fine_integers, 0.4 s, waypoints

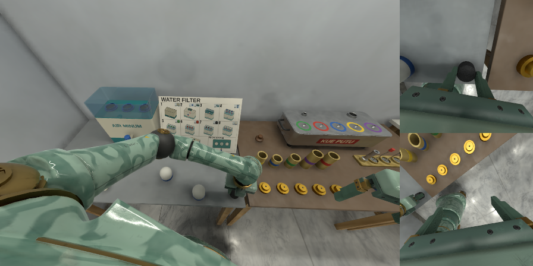R 385 -318 270, 0 0 -100, 0 -100 0, 110. L 381 -30 33, 0 -1 -100, 20 -98 1, 40. Base. Head 24 48. Camera 136 32 640, 61 27 -74, 41 -91 0
38482,-31800,27016,31416,-3,-20,11000,38076,-3013,3331,31129,3205,-30,4046,0,0,0,4174,8366

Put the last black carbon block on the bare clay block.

38479,-31774,27035,31410,0,-16,11000,40219,2928,9601,31119,3211,-7,118,4,-9,-2,4166,8369
